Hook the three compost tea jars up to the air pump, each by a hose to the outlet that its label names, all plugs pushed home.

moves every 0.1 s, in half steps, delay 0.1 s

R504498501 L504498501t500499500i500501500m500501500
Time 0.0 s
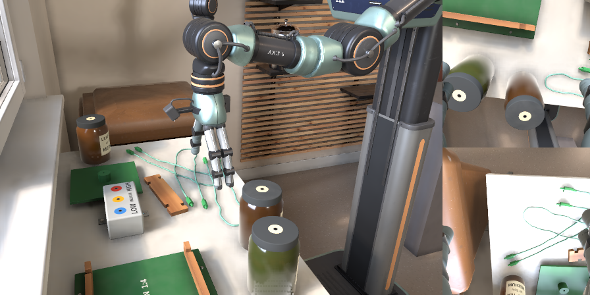C525 R488586581500600500541500409126t500425646i512574647m488574647e513456607 L497586420500600500459500591126t500575645i512426647m488426647e570537452

L508502503500508500500t500491500i500509500m500509500
L514508504500518500500t500488500i500512500m500512500
L522514507500532500500t500489500i500511500m500511500
L526516508500544500500t500492500i500511500m500511500
L532522509500552500500t500493500i500511500m500511500
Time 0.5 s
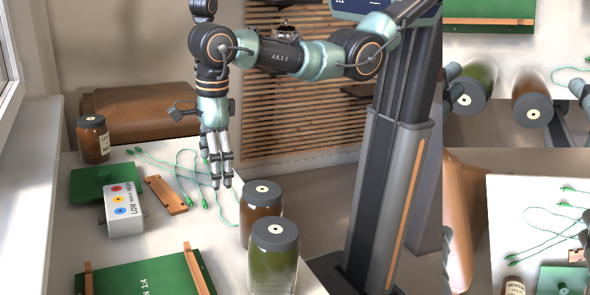C525 R488586581500600500541500409126t500425646i512574647m488574647e513456607 L499589421500600500476500597107t500563646i512439647m488439647e571540453

L534522510502552501500t500494500i500511500m500511500
L534522510502550501500t500494500i500511500m500511500
L532522509500552500500t500494500i500511500m500511500
L531520508500548500500t500493500i500511500m500511500
L528516509500542500500t500492500i500511500m500511500
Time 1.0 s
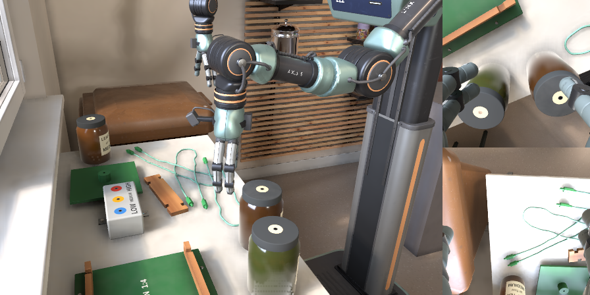C525 R488586581500600500541500409126t500425646i512574647m488574647e513456607 L507595424500600500524500597080t500553646i512456647m488456647e579549456

L524512507500534500500t500491500i500512500m500512500
L520508506500526500500t500491500i500512500m500512500
L512504503500514500500t500491500i500512500m500512500
L506500502500506500500t500490500i500513500m500513500
Lt500489500i500507500m500507500
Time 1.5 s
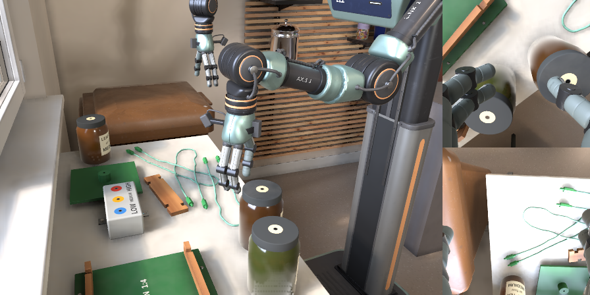C525 R488586581500600500541500409126t500425646i512574647m488574647e513456607 L512598426500600500546500589050t500540646i512473647m488473647e584554458

Lt500488500i500506500m500506500
Lt500487500i500504500m500504500
Lt500496499i500502499m500502499
L503498499t500487495i500512496m500512496
L506496499t500495500i500501500m500501500
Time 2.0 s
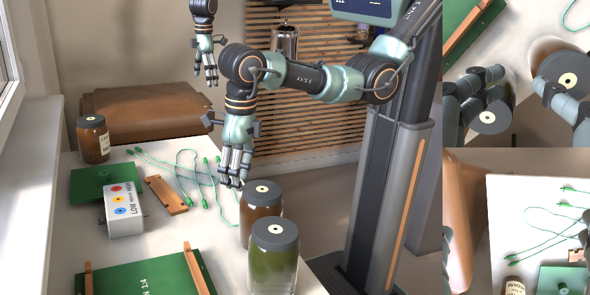C525 R488586581500600500541500409126t500425646i512574647m488574647e513456607 L512598426500600500546500589027t500525646i512481647m488481647e584554458

Lt500488497i500507498m500507498
Lt500479491i500514494m500514494
Lt500502501i500496501m500496501
hold
B500500499
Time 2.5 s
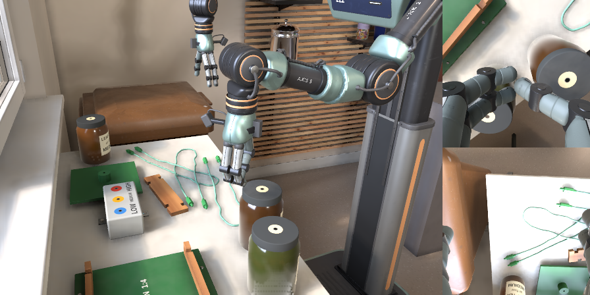C525 R488586581500600500541500409126t500425646i512574647m488574647e513456607 L512598426500600500546500589004t500511642i512489644m488489644e584554458

B501500494
B503499486
B506498476
B508497466
B510497457
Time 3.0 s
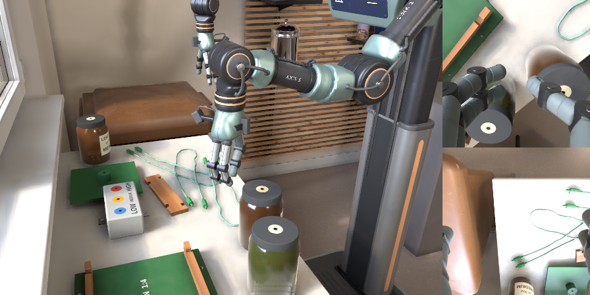C525 R489586588500600500536500407126t500425646i512574647m488574647e515456611 L505598431500600500551500586020t500519645i512482646m488482646e579554459

B511497449
B513496441
B514495434
B516494428
B516494424
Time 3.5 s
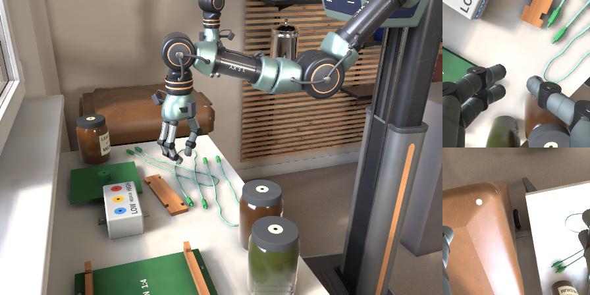C525 R493586612500600500518500402126t500425646i512574647m488574647e524456631 L480598454500600500566500575020t500519645i512482646m488482646e557554469

B517494421
L502498501 B518494418
B518494420
B518493418
B517493419
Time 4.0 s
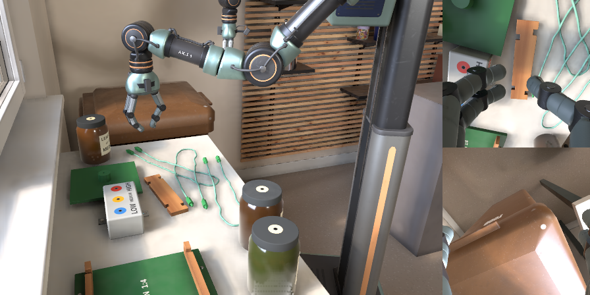C525 R512586650500600500485500401126t500425646i512574647m488574647e545456656 L449598505500600500587500550020t500519645i512482646m488482646e529554491

B517494423
B516495428
B515495431
B513495438
B512496446
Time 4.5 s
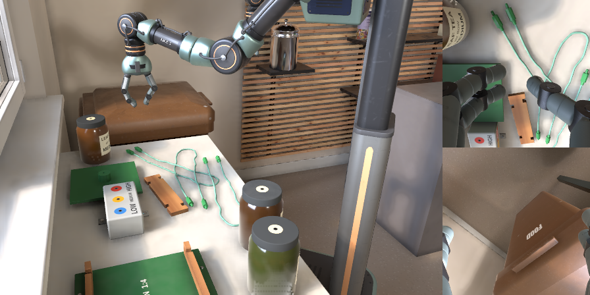C525 R537586676500600500459500409126t500425646i512574647m488574647e571456673 L437598554500600500597500524020t500519645i512482646m488482646e510554519

B510497454
B508498462
B506498472
B504499481
B502499492
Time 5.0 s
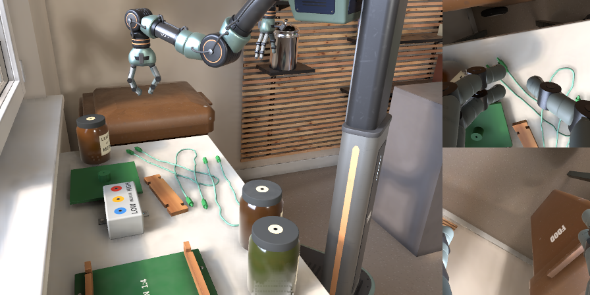C525 R553586687500600500446500416126t500425646i512574647m488574647e587456679 L436598581500600500599500510020t500519645i512482646m488482646e503554537

hold
hold
hold
hold
hold
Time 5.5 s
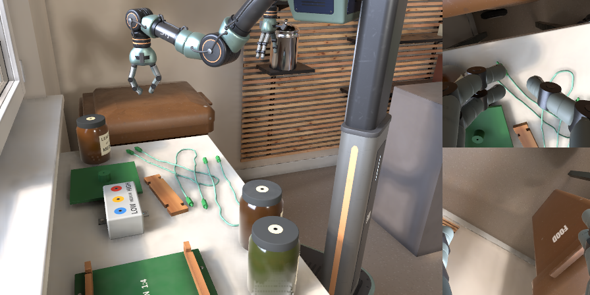C525 R553586687500600500445500416126t500425646i512574647m488574647e589456680 L436598582500600500600500509020t500519645i512482646m488482646e502554539

L507504493500512500500
L516510487500526500500
L523518479502540501500
L528520475502550501500
L529522474500554500500
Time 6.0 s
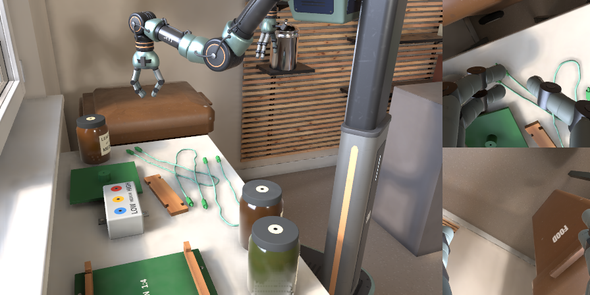C525 R553586687500600500445500416126t500425646i512574647m488574647e589456680 L439601579500600501599500487020t500519645i512482646m488482646e505557537

L531522475500556500500
L531522475502556501500
L531522475502556501500
L532522473502554501500
L534520474502554501500
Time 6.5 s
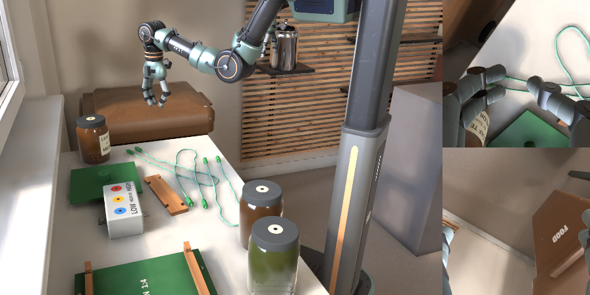C525 R553586687500600500445500416126t500425646i512574647m488574647e589456680 L448607573499600501579501439021t500519645i512482646m488482646e513563530

L534520474500554500500
L532520473499556502500
L531520475501554503500
L534520474502556501500
L535520473502556501500
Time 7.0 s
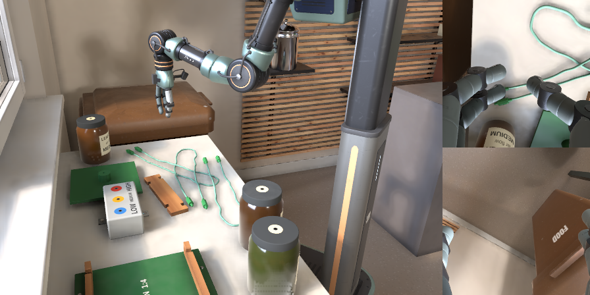C525 R553586687500600500445500416126t500425646i512574647m488574647e589456680 L456613567499600502539503408021t500519645i512482646m488482646e522568523

L533518472501554503500
L535518473499554502500
L534518474499556502500
L534518474501554503500
L535518473501554503500
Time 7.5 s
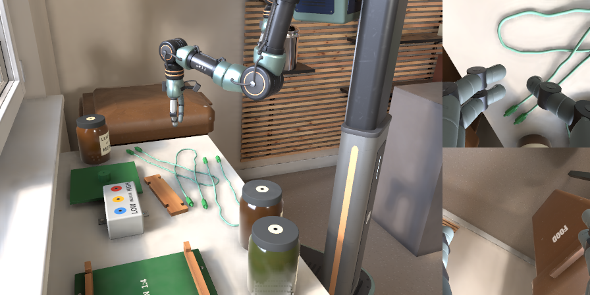C525 R553586687500600500445500416126t500425646i512574647m488574647e589456680 L464618560499600503494503400021t500519645i512482646m488482646e531571515

L538518472502556501500
L535516473502556501500
L535516473499556502500
L535516473499554502500
L535516475501554503500
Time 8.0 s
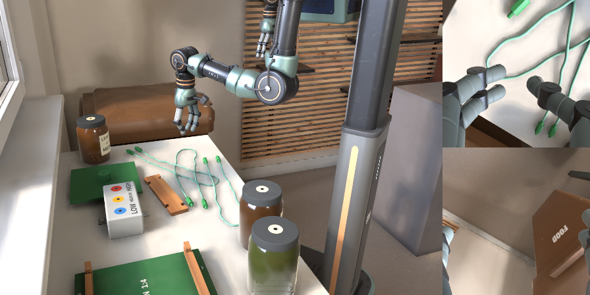C525 R553586687500600500445500416126t500425646i512574647m488574647e589456680 L475623553499600504441503419021t500519645i512482646m488482646e540572507

L536516474501554503500
L538516472501556503500
L535516473501554503500
L534514474499548502500
L529510478499542502500
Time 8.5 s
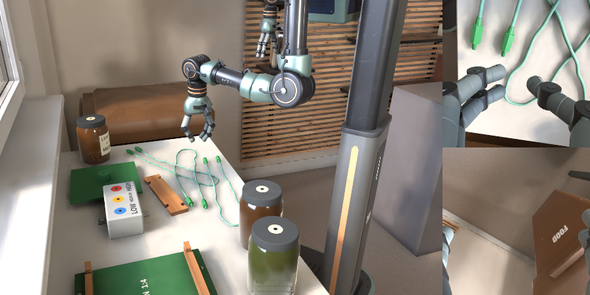C525 R554586687500600500445500416126t500425646i512574647m488574647e588456680 L484628546499600505409501458021t500519645i512482646m488482646e549572498

L523508484499534502500
L515506488500524500500
L509502494
hold
L501498498500500500500
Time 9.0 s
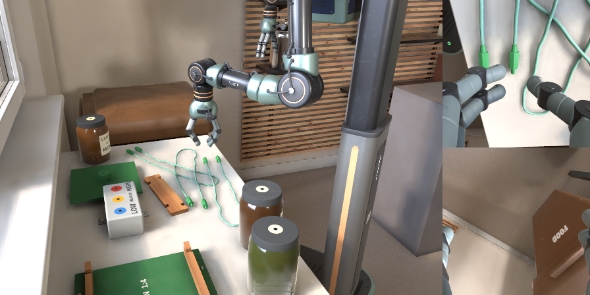C525 R554586687500600500445500416126t500425646i512574647m488574647e588456680 L488630543499600505402500479021t500519645i512482646m488482646e554570495

hold
L501504498
L504532493
L508558488502502501500
L508560488
L506546492
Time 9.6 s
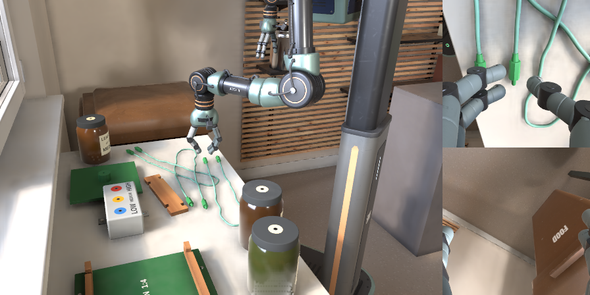C525 R554586687500600500445500416126t500425646i512574647m488574647e588456680 L489636542499600505402500479021t500519645i512482646m488482646e555570494

L502524497500500500500
L501510498
hold
L501500498
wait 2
L501502498
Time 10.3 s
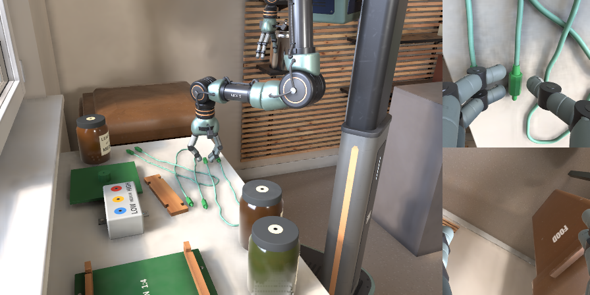C525 R553586687500600500445500416126t500425646i512574647m488574647e588456680 L489643542499600505402500480021t500519645i512482646m488482646e555570495

L501506498
L499508497
L499510497
L501510498
L501510498
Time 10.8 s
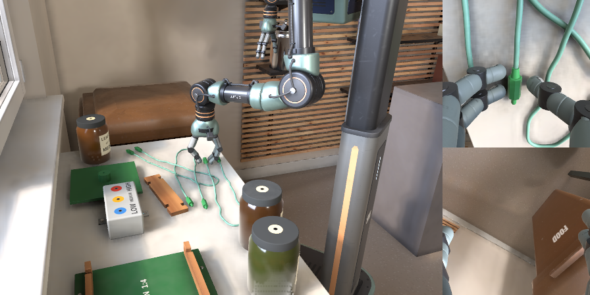C525 R554586687500600500445500416126t500425646i512574647m488574647e588456680 L489645542499600505402500480021t500519645i512482646m488482646e555570495

L501498498
hold
hold
hold
hold
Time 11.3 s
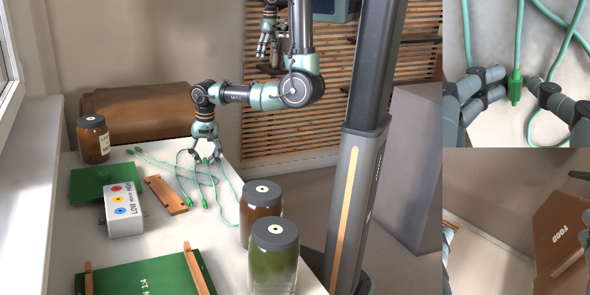C525 R554586687500600500445500416126t500425646i512574647m488574647e588456680 L489646542499600505402500480021t500520645i512481646m488482646e555571495

hold
L500506500t500497500i500504500m500504500
L499512502t500496500
L499514502t500496500m500505500
Lt500496500m500505500
Lt500496500i500504501m500505500
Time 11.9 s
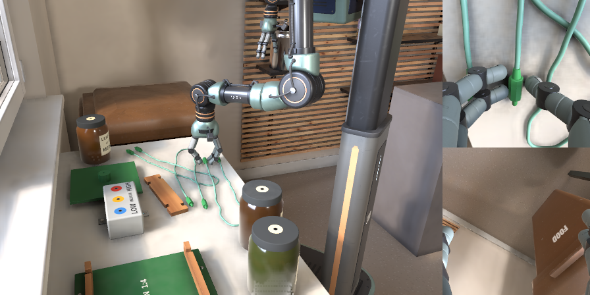C525 R554586687500600500445500416126t500425646i512574647m488574647e588456680 L489646542499600505402500480016t500517645i512483646m488485646e554571496

Lt500496500m500505500
Lt500494498i500504499m500505498
L501514498t500481491i500514495m500515493
Lt500470482i500523489m500524487
Lt500469481i500521490m500527486
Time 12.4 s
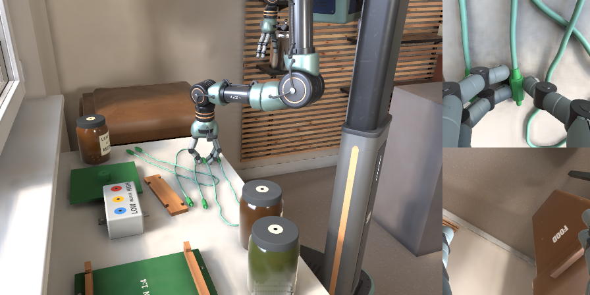C525 R554586687500600500445500416126t500425646i512574647m488574647e588457680 L489646542499600505402500480011t500515645i512485646m488488647e554571496

Li500522489
hold
hold
L501482496499502502500
L499452487495504504500
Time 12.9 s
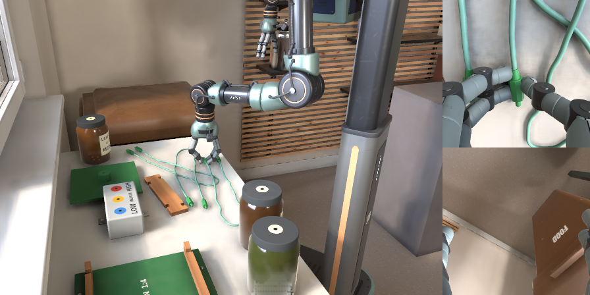C525 R554586687500600500445500416126t500425646i512574647m488574647e588457680 L489646542499600505402500480006t500512643i512489644m488489646e554571496

L487420465485512512500
L481404442472520520500
L476404427465524525500
L475410421462522525500
L470412418459522526500
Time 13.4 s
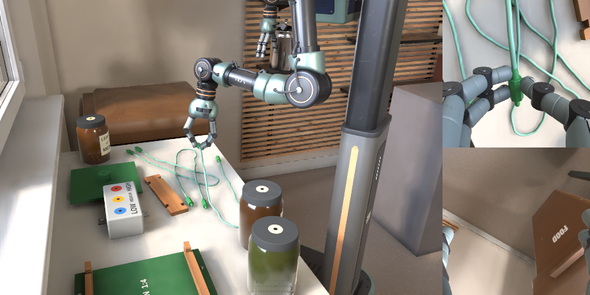C525 R554586687500600500445500416126t500425646i512574647m488574647e588456680 L484624529483598486402482497006t500512643i512488644m488488646e558569491

L467416416456520526500
L468422414454520527500
L468428414452518526500
L468440414451518523500
L466454413450518522500
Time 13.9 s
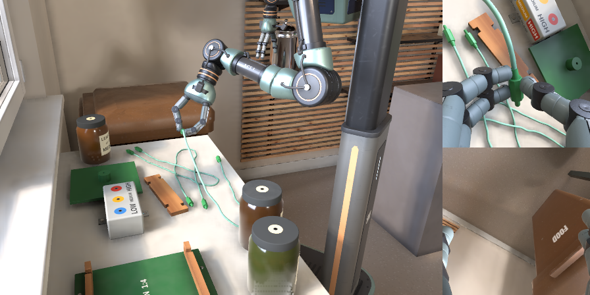C525 R553586687500600500445500416126t500425646i512574647m488574647e588456680 L475603506457577454410465526006t500512643i512488644m488488646e561566483

L462480415447518518500
L460502416447518515500
L458522415446518512500
L456534414447518511500
L455546413450522507500
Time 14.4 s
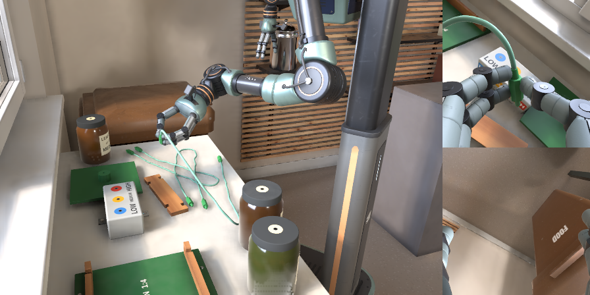C525 R553586687500600500445500416126t500425646i512574647m488574647e588456680 L464601482438542434422474557006t500512643i512488644m488488646e560560471

L454554410449524505500
L452558406448526502500
L451562408451526499500
L453560419459524497500
L457558431468520493500
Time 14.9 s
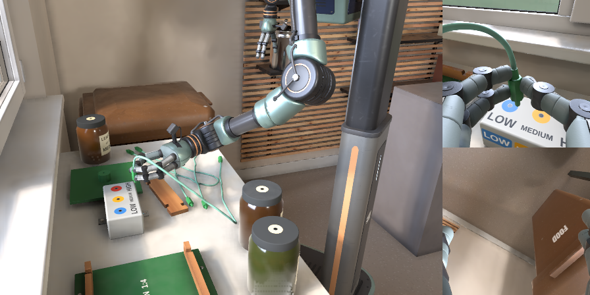C525 R554586687500600500445500416126t500425646i512574647m488574647e588456680 L450615458422509438438505578006t500512643i512488644m488488646e552559467

L468546457482510495500
L478532478
L489518491
L498506496503500499500
hold
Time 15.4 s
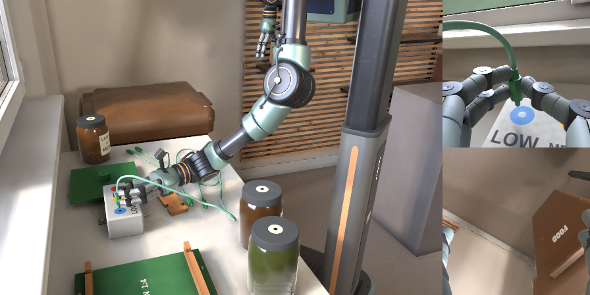C525 R553586687500600500445500416126t500425646i512574647m488574647e588456680 L443624450418504443444516581006t500512643i512488644m488488646e543562472

hold
L502500504503500499500
L501504506506500499500
L502508504504500498500
L502508501
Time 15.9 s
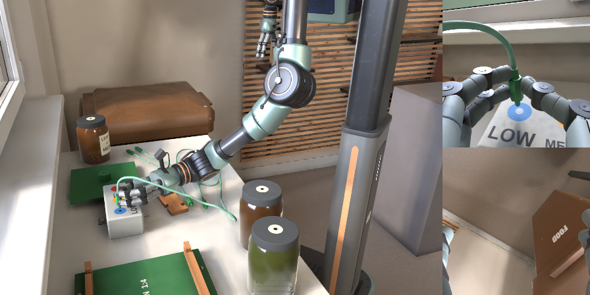C525 R553586687500600500445500416126t500425646i512574647m488574647e588456680 L443625451418507443444514582006t500512643i512488644m488488646e543562472

L502506501
L502506501
L501508498
L501508498
L503508499
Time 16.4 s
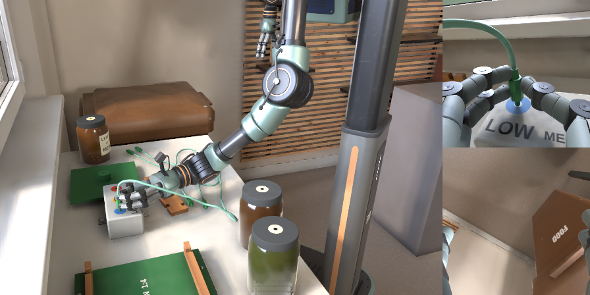C525 R553586687500600500445500416126t500425646i512574647m488574647e588456680 L443627451418507443444514582006t500512643i512488644m488488646e542563474

L504510498501500498500
L504510498502500497500
L502508497
hold
hold
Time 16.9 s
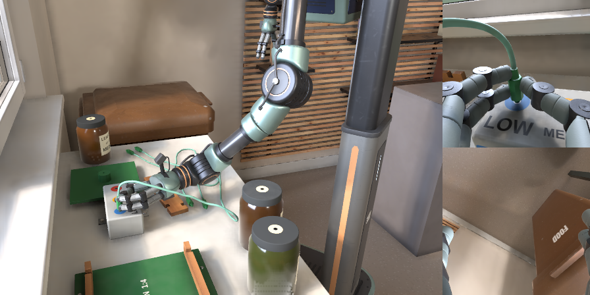C525 R554586687500600500445500416126t500425646i512574647m488574647e588456680 L443628451418508443444514582006t500511643i512488644m488488646e541563475

hold
hold
hold
L505510496
L505516496502500497500
